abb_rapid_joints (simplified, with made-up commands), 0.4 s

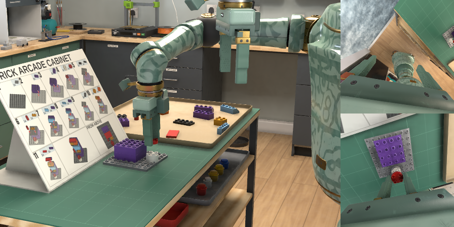R joints 101 22 -102 77 -117 102 55, 559 -135 68, -5 -7 -100, -54 -84 8, 31. L joints 142 44 -110 104 160 -116 94, 446 217 306, 0 0 -100, 0 -100 0, 110. Torso joints 290. Base. Camera 725 1259 499, -15 -96 -25, -99 15 1
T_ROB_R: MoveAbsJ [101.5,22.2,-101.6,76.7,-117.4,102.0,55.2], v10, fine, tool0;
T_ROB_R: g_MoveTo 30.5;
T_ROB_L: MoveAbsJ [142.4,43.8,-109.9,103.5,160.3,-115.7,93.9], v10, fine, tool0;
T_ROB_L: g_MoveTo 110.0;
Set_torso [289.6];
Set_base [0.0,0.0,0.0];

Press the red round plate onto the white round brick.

T_ROB_R: MoveAbsJ [99.7,22.0,-101.8,76.2,-117.9,100.5,55.9], v40, fine, tool0;
T_ROB_R: g_MoveTo 0.1;
Set_base [0.2,0.2,0.0];
